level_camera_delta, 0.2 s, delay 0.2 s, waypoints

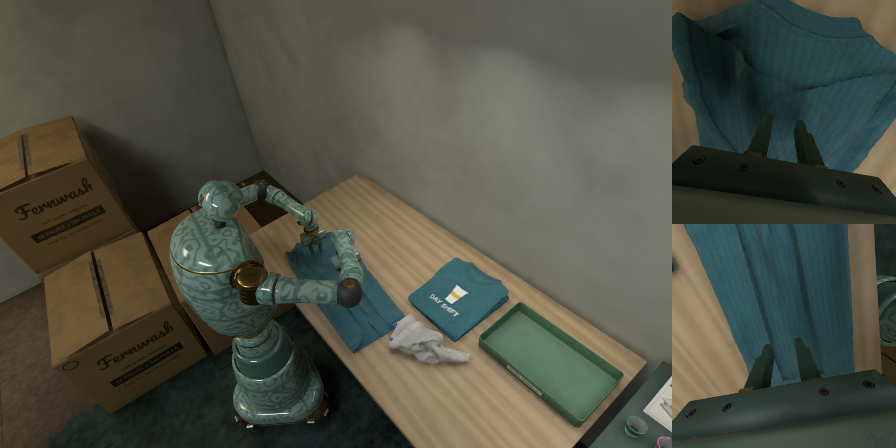R -134 1288 1098, -1 100 0, -89 -1 -46, 30. L -295 1376 1342, -1 100 0, 89 1 46, 30. Base. Camera 1428, -10 67 74, 99 14 0

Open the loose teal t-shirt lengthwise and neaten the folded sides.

R500501500500500500500 L500528500500501499500 B500501500
